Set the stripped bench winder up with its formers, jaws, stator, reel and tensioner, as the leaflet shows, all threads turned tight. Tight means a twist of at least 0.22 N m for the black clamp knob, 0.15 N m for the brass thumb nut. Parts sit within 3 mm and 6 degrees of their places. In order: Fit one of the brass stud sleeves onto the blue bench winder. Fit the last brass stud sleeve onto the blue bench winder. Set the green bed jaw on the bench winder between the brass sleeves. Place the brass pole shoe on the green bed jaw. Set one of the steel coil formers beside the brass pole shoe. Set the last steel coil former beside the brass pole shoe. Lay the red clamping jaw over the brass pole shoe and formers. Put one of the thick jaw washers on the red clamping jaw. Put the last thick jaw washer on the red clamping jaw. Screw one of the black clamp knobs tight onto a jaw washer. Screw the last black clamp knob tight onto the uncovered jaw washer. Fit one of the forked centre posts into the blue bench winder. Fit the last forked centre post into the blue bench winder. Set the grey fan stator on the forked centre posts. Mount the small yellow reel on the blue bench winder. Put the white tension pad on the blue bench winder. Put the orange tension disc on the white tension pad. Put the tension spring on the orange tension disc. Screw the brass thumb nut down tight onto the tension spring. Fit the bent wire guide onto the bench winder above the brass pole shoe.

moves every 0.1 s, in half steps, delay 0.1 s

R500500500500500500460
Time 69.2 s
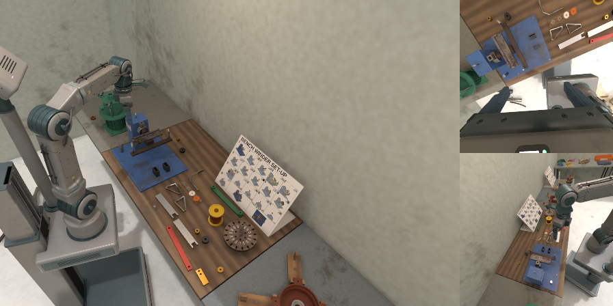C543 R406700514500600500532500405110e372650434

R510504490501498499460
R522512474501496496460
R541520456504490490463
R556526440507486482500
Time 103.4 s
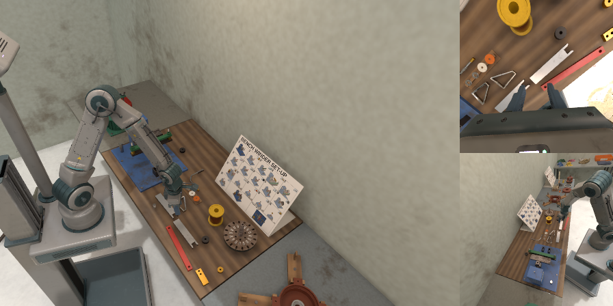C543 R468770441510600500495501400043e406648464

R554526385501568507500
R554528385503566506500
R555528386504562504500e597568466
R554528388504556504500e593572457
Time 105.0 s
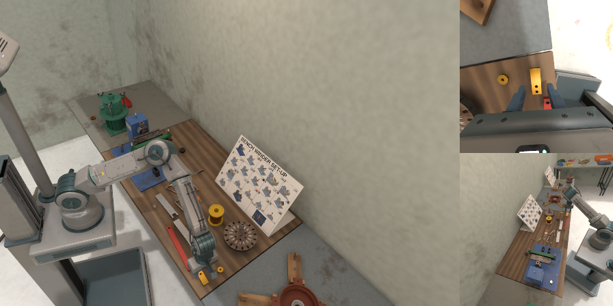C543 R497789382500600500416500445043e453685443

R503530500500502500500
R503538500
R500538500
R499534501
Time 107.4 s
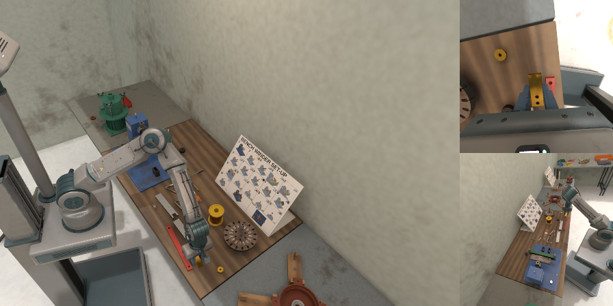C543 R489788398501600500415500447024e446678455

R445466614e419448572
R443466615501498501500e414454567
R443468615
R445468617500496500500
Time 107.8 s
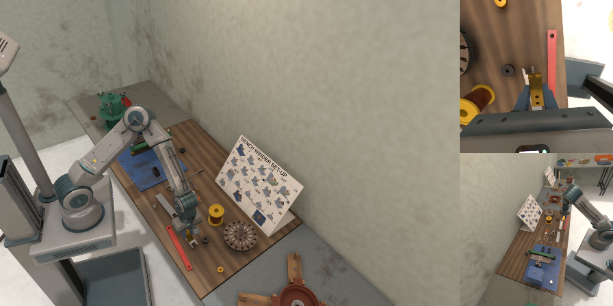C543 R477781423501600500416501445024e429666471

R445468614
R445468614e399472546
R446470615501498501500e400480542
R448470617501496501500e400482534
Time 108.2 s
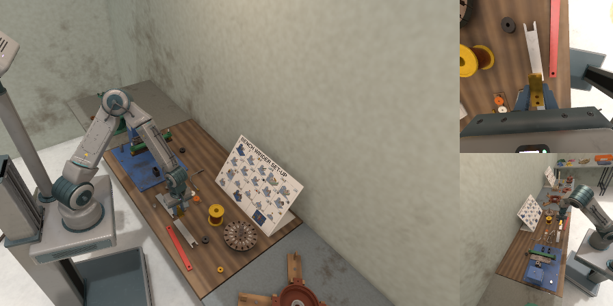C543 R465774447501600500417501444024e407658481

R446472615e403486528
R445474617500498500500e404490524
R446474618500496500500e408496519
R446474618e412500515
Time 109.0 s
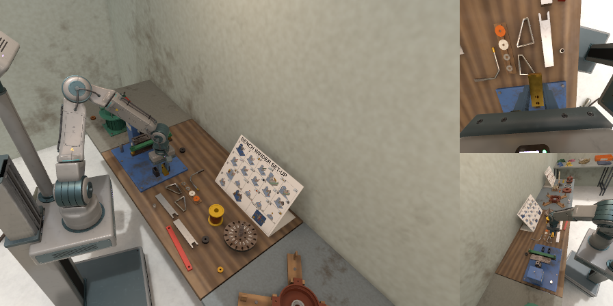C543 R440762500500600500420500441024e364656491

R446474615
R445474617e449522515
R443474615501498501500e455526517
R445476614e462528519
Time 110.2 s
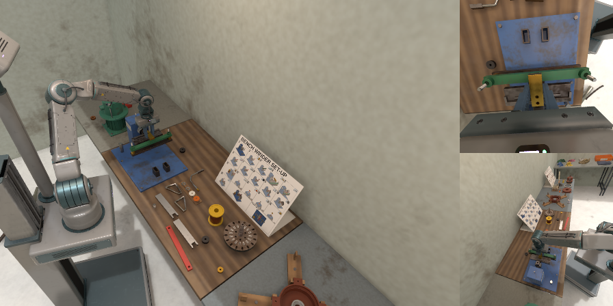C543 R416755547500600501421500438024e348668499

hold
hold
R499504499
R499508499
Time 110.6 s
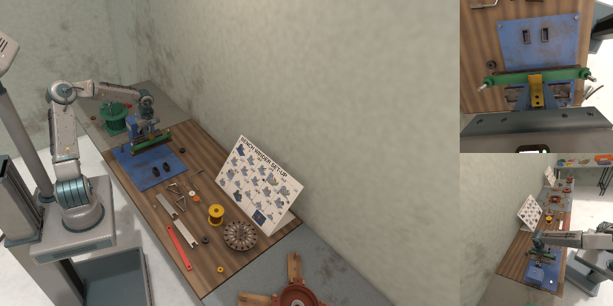C543 R417755547500600501421501438024e348668499

R500510500
R501508499
R501510499
R500510500
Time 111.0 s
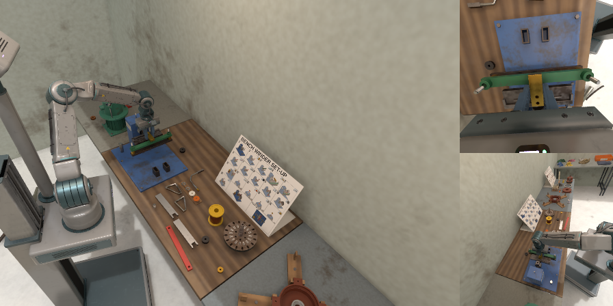C543 R417758547500600501421500438024e348669500

hold
hold
hold
hold
R500506500
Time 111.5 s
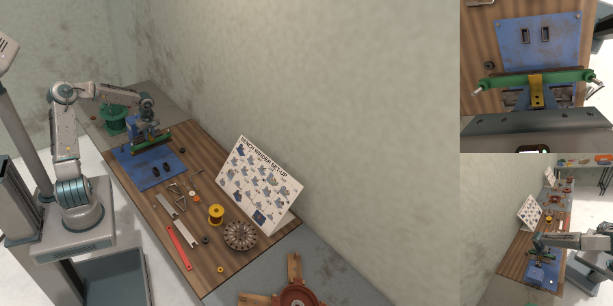C543 R417759547500600501421500438024e348669500

R500510500
R501508499
hold
hold
hold
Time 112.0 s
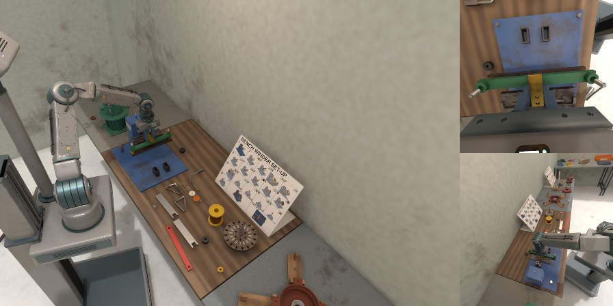C543 R417760547500600501421500438024e349670501

R499502499500498500510
hold
R500500500
hold
R500496500
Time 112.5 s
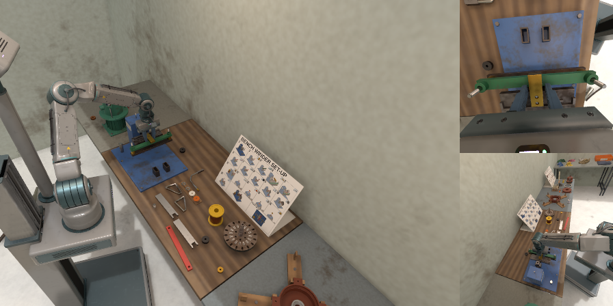C543 R417761547500600501422500437034e349670501

R500476500
R501454496500500500483
R512450479
R526462459500496500500
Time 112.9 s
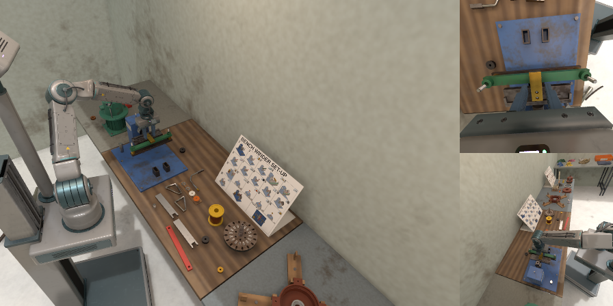C543 R417754547500600501422501437020e349667499

R546484430500490500500e521470479
R558508409500484500500e532472481
R561540400500478500500e544480490
R557566405500476500500
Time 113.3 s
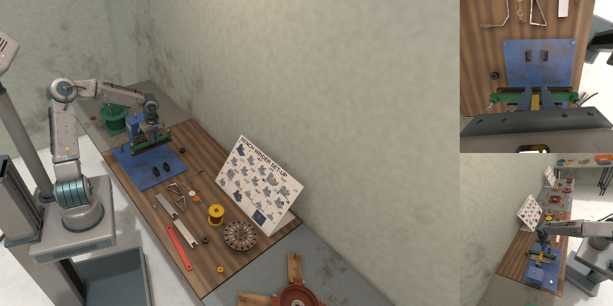C543 R427753531500600501428501431017e353661494

R553578409499476499500
R553580412499474499500
R556578409499474499500
R558574409500476500500e586514512
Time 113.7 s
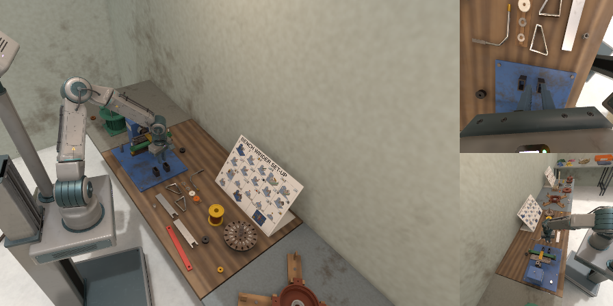C543 R439770512500600501442501419017e366660495

R554568416500480500500
R546562427499484499500
R532554450499490499500
R518544473
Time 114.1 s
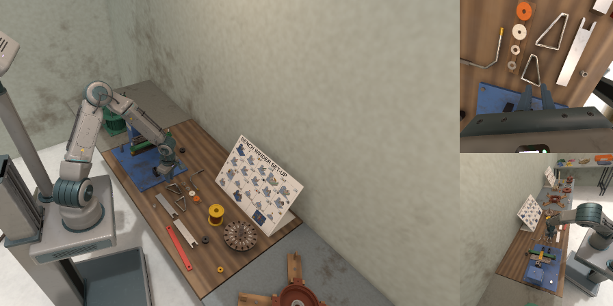C543 R450784495501600500453500412017e385663497

R507526490500498500500
hold
hold
hold
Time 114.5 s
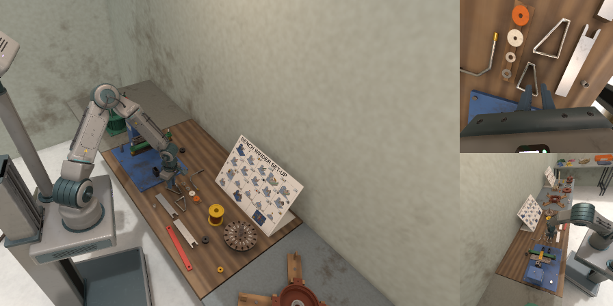C543 R451789493500600500455500411017e391666498

hold
hold
R499514501
R497530503
R499540501500498500500
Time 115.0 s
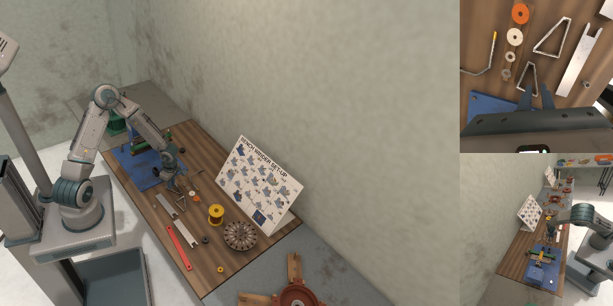C543 R451791493500600500455500411017e391666498

R499540501e517526517
R500534500e514524514
R499526501
R500514500
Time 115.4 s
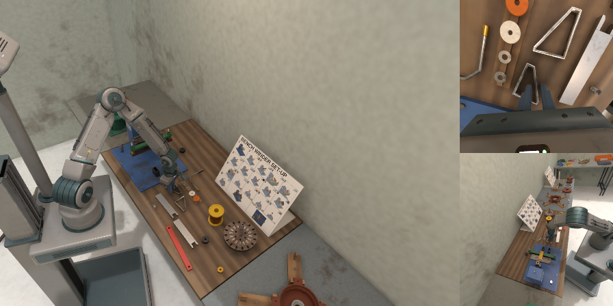C543 R451799493501600500456500410017e395671501

R500506500
hold
hold
R501500499500500500483
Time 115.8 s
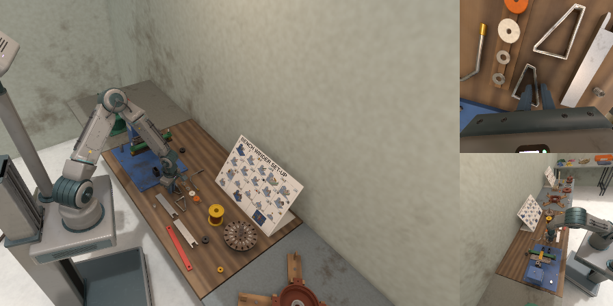C543 R451800494501600500456500410017e396673502

hold
hold
hold
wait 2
R499476499
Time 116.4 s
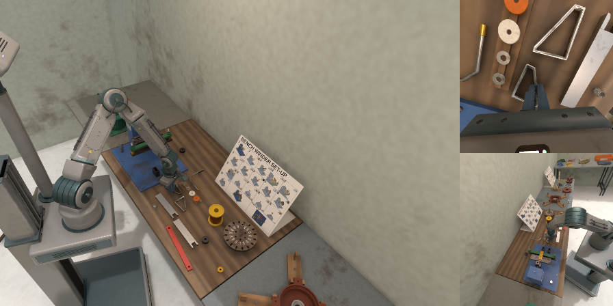C543 R451800494501600500456500410004e396673502

R497450500
R492424509500498500500
R485408521500496500500
R468406541500494500500e421454475
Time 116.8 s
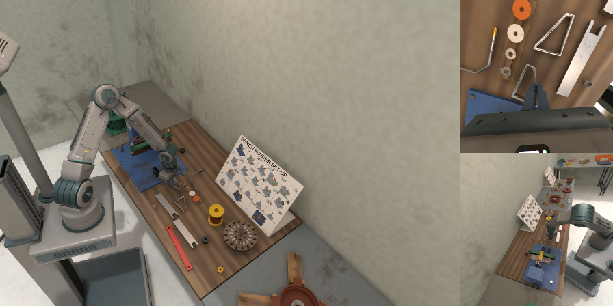C543 R450788495501600500456500410004e391667499

R451414556500494500500e412464478
R443422567500494500500e412470478
R440428570500494500500
R437432570500494500500
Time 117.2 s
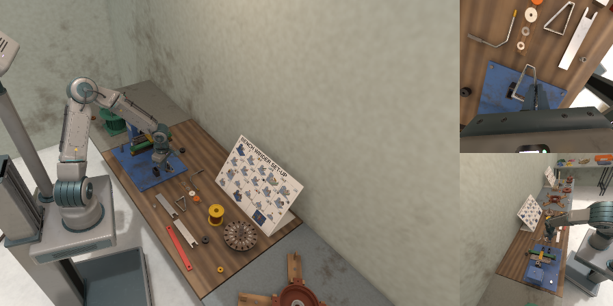C543 R439770507501600501460501408004e373658493

R433434571500492500500
R430438574
R429446576500494500500e442496482
R426458576e446504492
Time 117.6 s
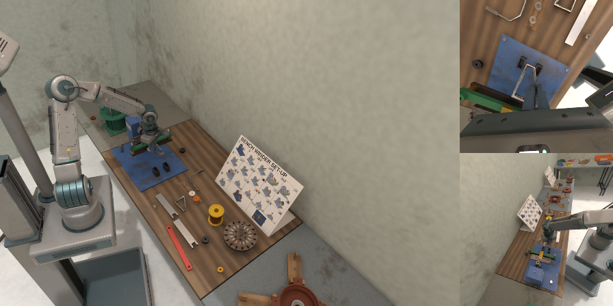C543 R425756522501600500464501407004e359653487

R423472573500496500500e452510498
R433486563e462512502
R447500552e473514507
R466514531e485514513
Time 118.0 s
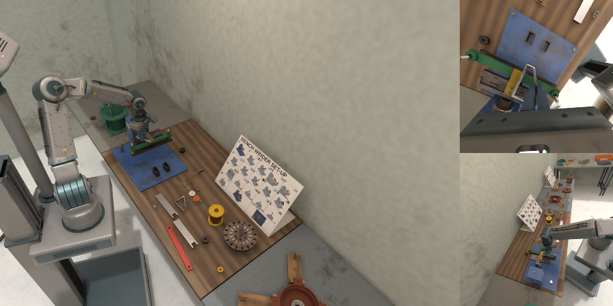C543 R410751536501600500467500406004e348655486

R483524514
R494518506
hold
hold
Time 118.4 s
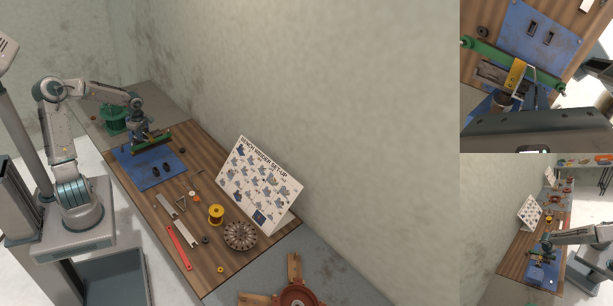C543 R406755540501600500467500406004e346658488

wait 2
R500506497
R500512494
R499514496
R500510497
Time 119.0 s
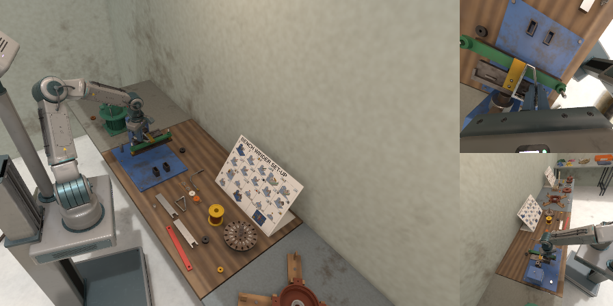C543 R406756539501600500467500406004e346658488

R501506501
R503504503
R503504503
R501504501
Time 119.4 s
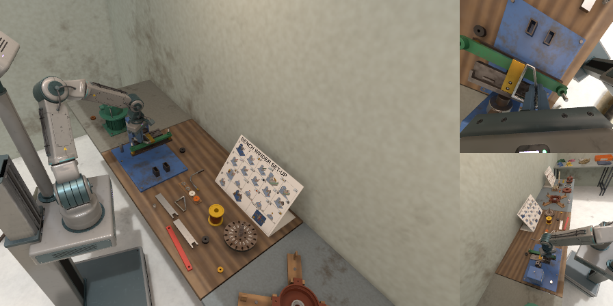C543 R406758540501600500467500406004e346659489

hold
R499502501
R497502503
hold
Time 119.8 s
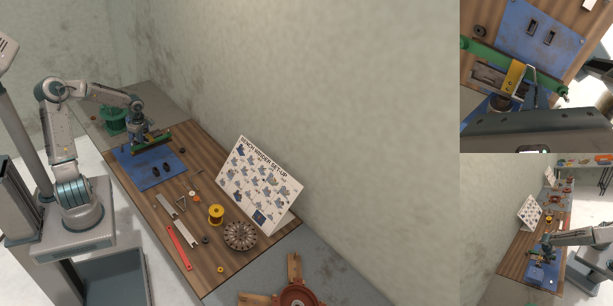C543 R406759540501600500467500406004e346659490

hold
R501500499
hold
R501500499
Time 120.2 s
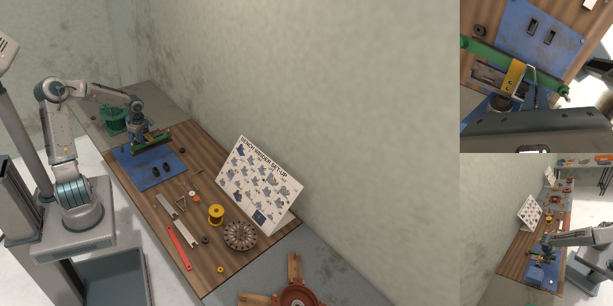C543 R406759540501600500467500406004e346659490

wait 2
R500504500
R500508500
hold
R501502499
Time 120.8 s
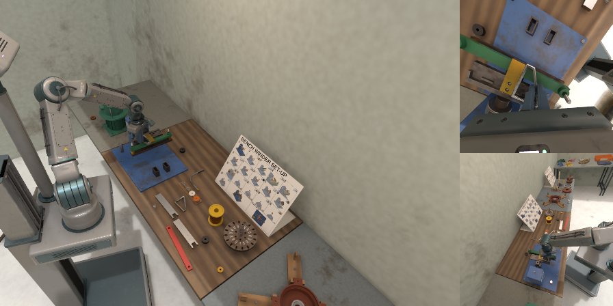C543 R406760540501600500467500406004e346660490

hold
hold
R500502500500500500510
hold
hold
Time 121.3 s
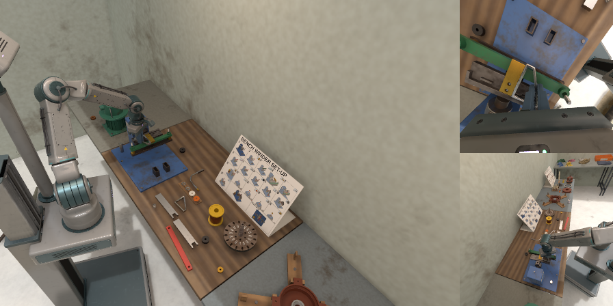C543 R406760540501600500467500406009e346659490

hold
R500486500
R500462500
R506450494500500500503
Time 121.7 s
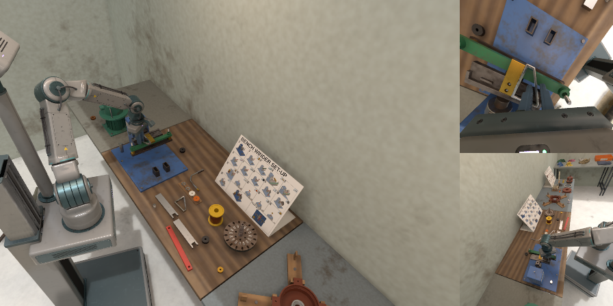C543 R406760540501600500467500406014e346659490

R515454481
R535472464500508500500e513484484
R560494441501520501500e521490496
R580512424500536500500
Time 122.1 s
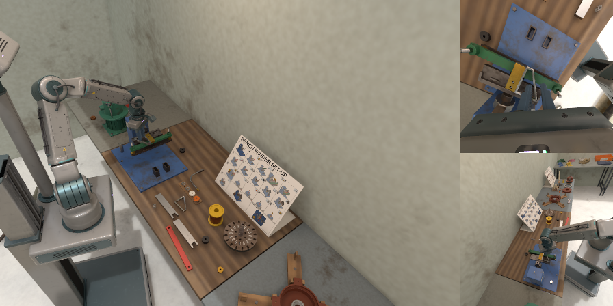C543 R410751536501600500465501406017e348655485

R588524416499552501500
R588532410499564501500
R587536409500570500500
R584540409500572500500e551528539
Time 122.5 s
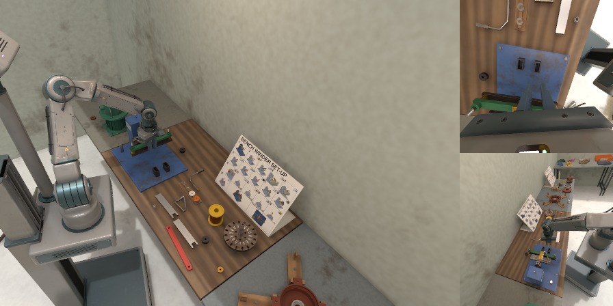C543 R428755519500600500434500425017e356655489

R581546411500568500500e560536545
R580552413499558499500
R580556413499544499500
R580560413500526500500
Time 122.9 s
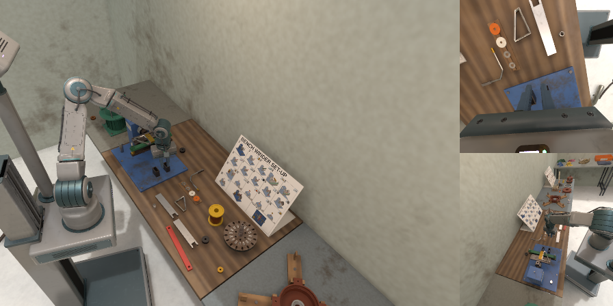C543 R447766498500600500405500468017e374664499

R580562416500510500500e608534513
R576562423e605538507
R567560431e596538502
R550556446e579536499
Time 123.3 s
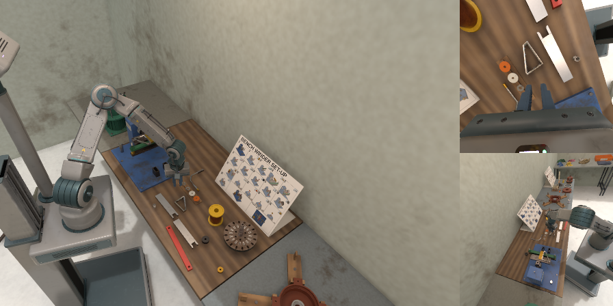C543 R462778483499600500403499476017e392670501

R529548467
R513534487
R503516497
R501504499
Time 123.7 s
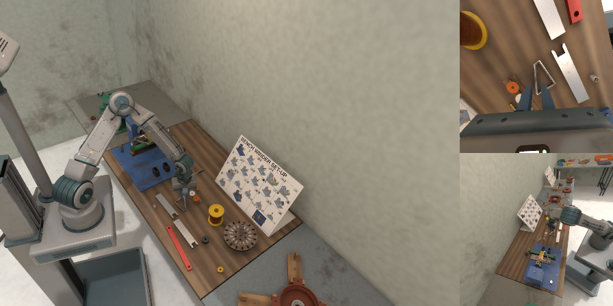C543 R470788475500600500403500476017e405676501

hold
hold
R500514503500502500500
R500528503500504500500
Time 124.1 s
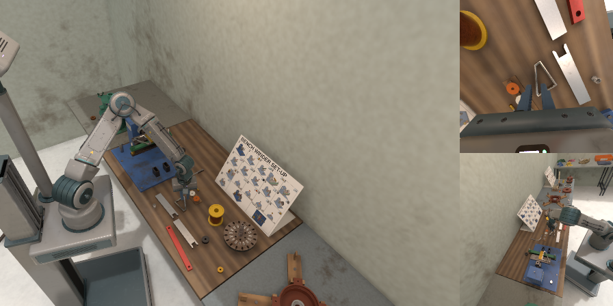C543 R470789475500600500403500476017e405676501

R500538503
R500538503501502499500
R501532501
R500526500500502500500
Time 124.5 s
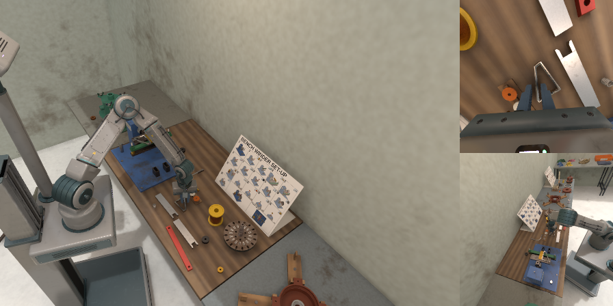C543 R470797475500600500402500478017e408680502

R500516500
hold
hold
R500500500500500500483
R500500500
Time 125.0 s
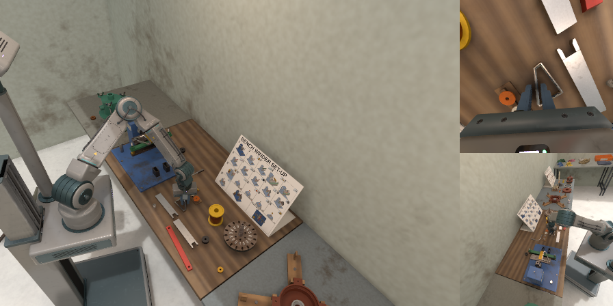C543 R470800476500600500402500479017e410682502

hold
hold
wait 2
R499476501e484490502
R496454507e472476500
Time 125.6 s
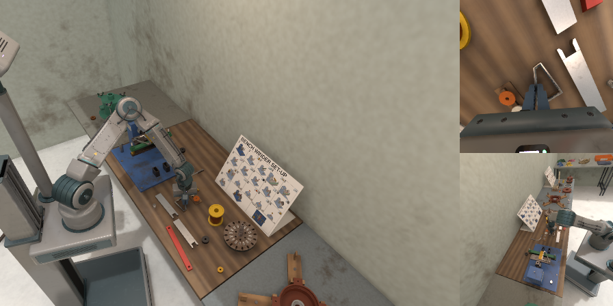C543 R470800476500600500402500479004e410682502

R486440528e452468503
R478438551e436468508
R465434575500502500500e420468511
R460430590500504500500e410470510
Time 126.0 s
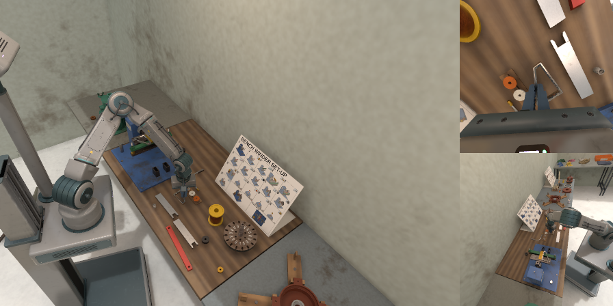C543 R467789481500600500402500479004e401677503

R457430598500504500500e410476507
R457432601500504500500e415482504
R456434602500506500500e424486504
R454438604e431492502
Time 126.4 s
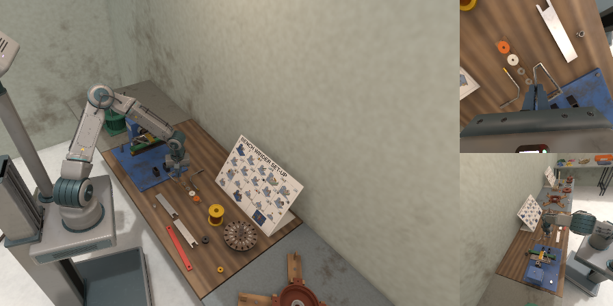C543 R458774501501600500402501482004e382671504

R454442604501504501500e439498502
R452446604501504501500e445502502
R446450604500506500500e449504503
R440456604500504500500e452508503
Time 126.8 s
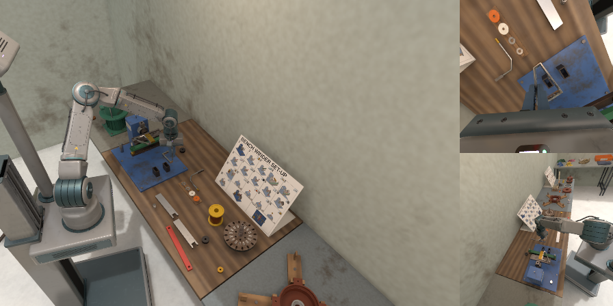C543 R448761524500600500401500485004e368670505

R436462603503504500500e455514506
R433470600503504500500
R437480587
R448490570
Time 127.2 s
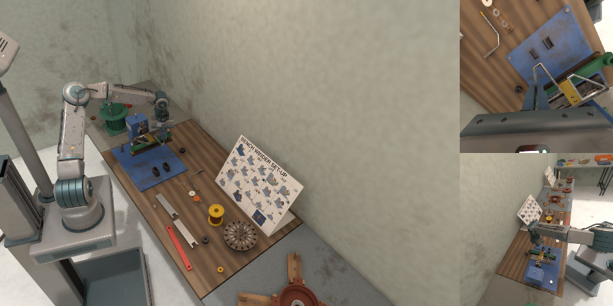C543 R435753545501600501401501489004e358673506

R469508543
R483520523
R494516509
hold
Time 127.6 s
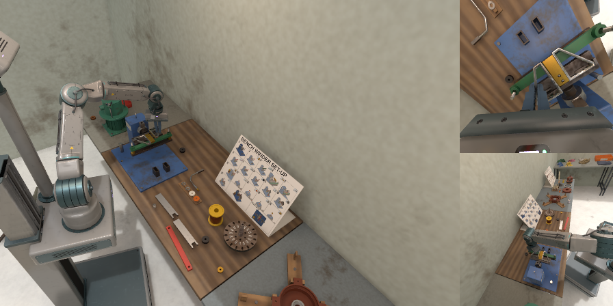C543 R427754556501600501401501489004e355676507

hold
hold
R501506499499502501500
R503514500
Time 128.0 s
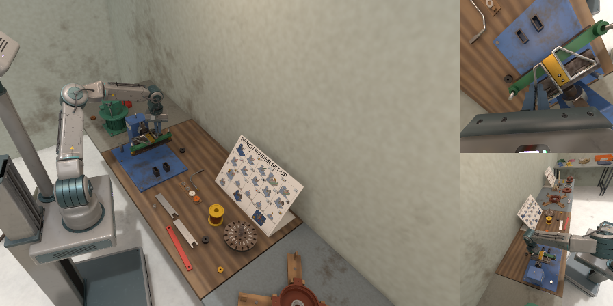C543 R426755556501600501401501489004e355676508

R503516500
R501512499
R499506496
R496504496
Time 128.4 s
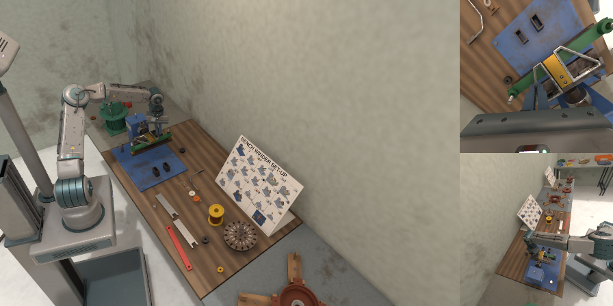C543 R427758556500600500401500490004e356678509

R497504497
R499504499
R499504501
R497502503499500499500
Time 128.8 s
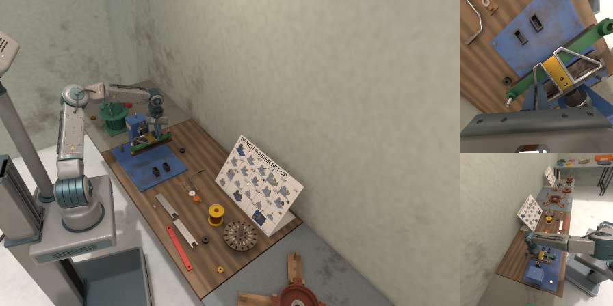C543 R426759556500600501401500490004e355678509

R497502503
R497502503
R500502500
R501500499
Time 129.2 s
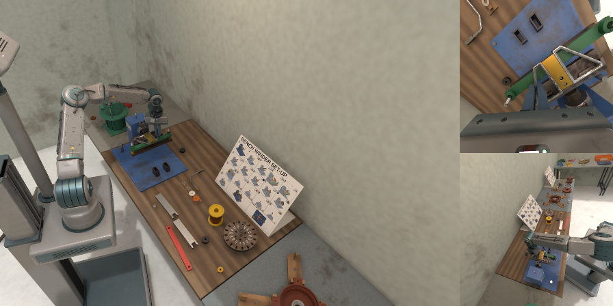C543 R426759556501600500401501490004e355678509

hold
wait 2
R500504500
R500508500
hold
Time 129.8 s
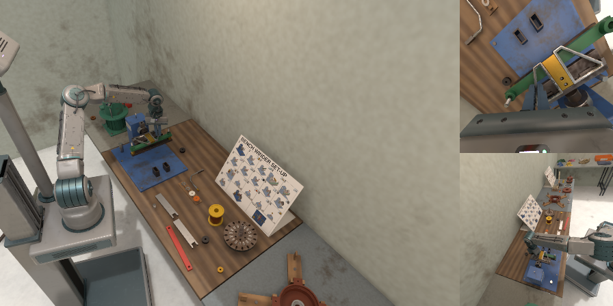C543 R426760556501600500401501490004e355679509

hold
R501504499500500500510
hold
R500502500
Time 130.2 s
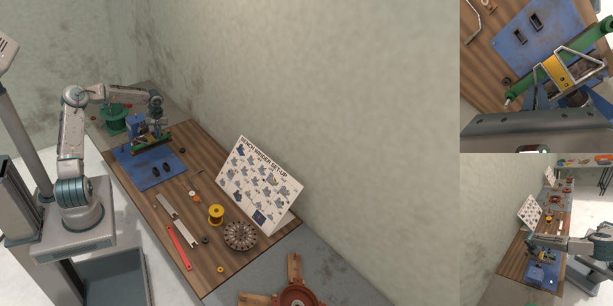C543 R426760556501600500401501490014e355679509

hold
R500494500
R500474500e497496497
R500454497500500500526
